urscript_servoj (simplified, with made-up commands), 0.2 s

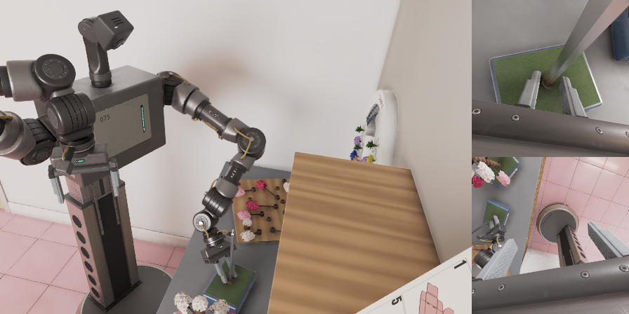R joints 155 41 -118 130 -74 47 -150, 363 -283 539, 0 0 -100, -60 -80 0, 110. L joints 73 11 -124 96 -28 -57 -39, 545 43 72, 65 -17 -74, -26 -97 0, 31. Torso joints 830. Base. Camera 1014 -626 1086, -48 69 -54, 80 60 5
right: servoj([2.6970, 0.7218, -2.0594, 2.2683, -1.2967, 0.8148, -2.6112])
right: rq_move(0)
left: servoj([1.2807, 0.1850, -2.1709, 1.6713, -0.4813, -0.9957, -0.6751])
left: rq_move(184)
set_torso([0.830])
set_base([0.000, 0.000, 0.0000])

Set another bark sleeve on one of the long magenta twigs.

right: servoj([2.6972, 0.7207, -2.0582, 2.2692, -1.2959, 0.8154, -2.6088])
left: servoj([1.2907, 0.2381, -2.1515, 1.7925, -0.5393, -1.0682, -0.6367])
set_base([0.000, 0.000, -0.0001])
